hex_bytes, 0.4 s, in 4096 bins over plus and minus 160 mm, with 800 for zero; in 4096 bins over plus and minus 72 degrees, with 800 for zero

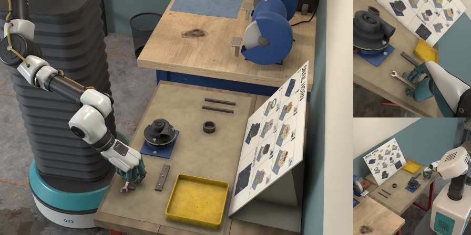R -138 995 896, 0 100 0, 97 0 -25, 22, tips 15 28 124, 24 65 126, 6 65 125, -10 40 67, -22 39 60. Base. Camera 1010, 0 65 76, 100 0 0

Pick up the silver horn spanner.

800800800800800800E567FD8407FA8017967F48007A47F4800800800800800800800800800
